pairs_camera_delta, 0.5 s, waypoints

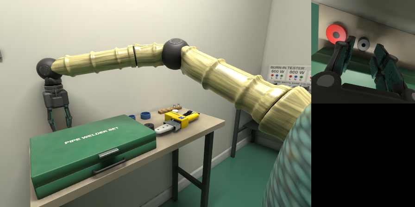R -397 92 679, 2 96 28, 79 -18 58, 43. Base. Camera 1142, -2 -96 -28

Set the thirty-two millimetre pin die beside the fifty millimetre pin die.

position x=+1 y=+40 z=+14 rotation rx=+0.0 ry=+0.0 rz=+0.0 | base forward=+0 left=+0 turn_left=+0.0
